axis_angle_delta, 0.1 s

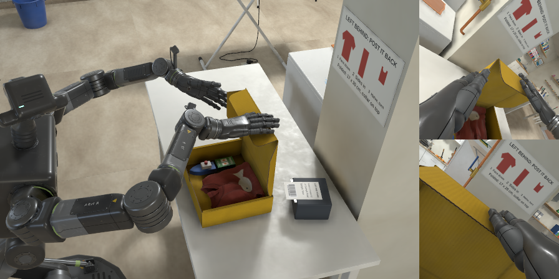R 697 -55 240, 50 1 -86, 86 3 50, 30, tips 56 103 75, 26 143 97, 4 153 102, -18 145 97, -40 123 84. L 601 151 256, -7 -99 -10, -98 5 19, 29, tips 56 -104 75, 27 -142 98, 4 -152 103, -17 -144 99, -40 -123 85. Base. Camera 311 -1066 1187, 19 73 -66, 97 -25 0

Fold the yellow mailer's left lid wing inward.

right position: 0.1 0.0 -1.5; rotation: 0.12 0.99 -0.01 2.8; gripper: 3.2; thumb: 0.2 -0.2 0.3; index: 0.0 0.0 0.0; middle: 0.0 -0.1 0.1; ring: 0.0 0.0 0.0; little: 0.1 -1.2 1.1
left position: -0.5 -1.0 0.0; rotation: -0.18 0.07 -0.98 1.0; gripper: 2.7; thumb: 0.0 0.0 0.0; index: 0.0 0.2 0.2; middle: 0.0 0.1 0.1; ring: 0.1 0.0 0.0; little: 0.0 0.1 0.0
base: 0.0 0.0 0.0
